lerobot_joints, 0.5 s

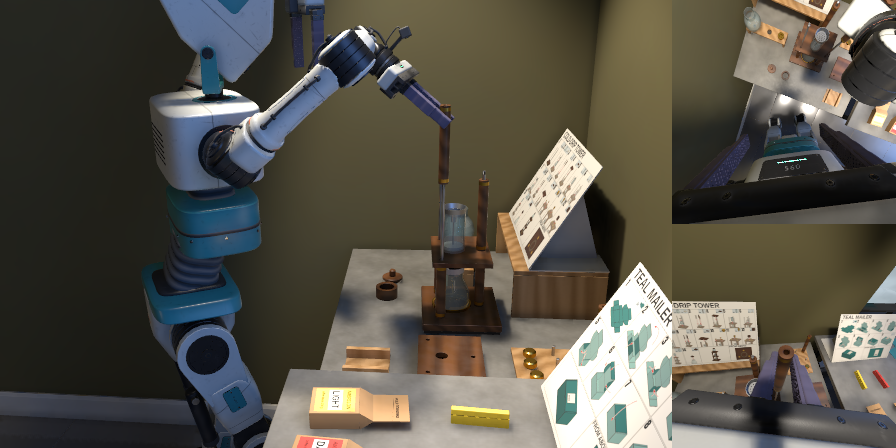R joints 137 30 -111 103 82 -101 -77, 531 -249 1240, 57 -52 -64, -68 -74 -1, 23. L joints 156 5 -104 67 -26 110 -114, 302 4 1351, 0 0 -100, 0 -100 0, 128. Torso joints 382. Base. Camera -253 -1577 1555, 34 88 -34, 93 -37 -3
{"right_j1.pos": 137.4, "right_j2.pos": 30.0, "right_j3.pos": -110.7, "right_j4.pos": 103.3, "right_j5.pos": 81.6, "right_j6.pos": -101.4, "right_j7.pos": -76.5, "right_grip.pos": 18, "left_j1.pos": 156.1, "left_j2.pos": 5.4, "left_j3.pos": -103.6, "left_j4.pos": 66.9, "left_j5.pos": -26.2, "left_j6.pos": 110.1, "left_j7.pos": -114.5, "left_grip.pos": 100, "t1.pos": 382.3, "forward.pos": 0.0, "left.pos": 0.0, "turn_left.pos": 0.0}

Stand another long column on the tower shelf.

{"right_j1.pos": 132.4, "right_j2.pos": 31.0, "right_j3.pos": -113.3, "right_j4.pos": 109.2, "right_j5.pos": 77.9, "right_j6.pos": -98.7, "right_j7.pos": -69.0, "right_grip.pos": 10, "left_j1.pos": 156.2, "left_j2.pos": 5.3, "left_j3.pos": -103.6, "left_j4.pos": 66.7, "left_j5.pos": -26.2, "left_j6.pos": 110.3, "left_j7.pos": -114.6, "left_grip.pos": 100, "t1.pos": 381.4, "forward.pos": 0.2, "left.pos": 0.0, "turn_left.pos": 0.0}
